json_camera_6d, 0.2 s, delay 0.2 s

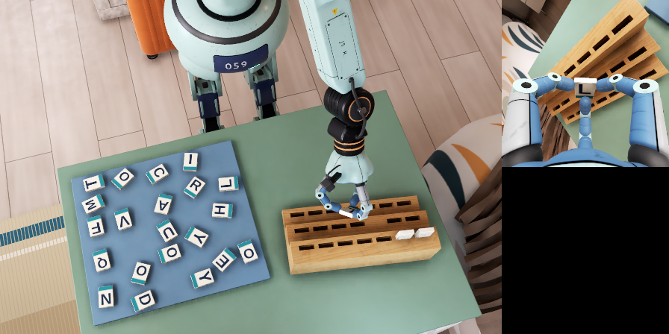R 210 92 1224, 10 86 51, -41 -43 80, 29, tips 0 -26 133, 21 14 133, -15 8 129. Base. Camera 1291, 0 -41 -91
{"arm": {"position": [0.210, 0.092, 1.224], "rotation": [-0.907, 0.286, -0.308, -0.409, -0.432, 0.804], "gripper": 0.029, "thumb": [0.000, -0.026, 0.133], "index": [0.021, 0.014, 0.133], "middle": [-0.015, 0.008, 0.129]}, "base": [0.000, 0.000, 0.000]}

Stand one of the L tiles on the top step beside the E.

{"arm": {"position": [0.278, 0.126, 1.188], "rotation": [-0.640, 0.335, -0.691, -0.756, -0.117, 0.644], "gripper": 0.014, "thumb": [0.000, -0.021, 0.131], "index": [0.016, 0.006, 0.130], "middle": [-0.014, 0.008, 0.129]}, "base": [0.000, 0.000, 0.000]}
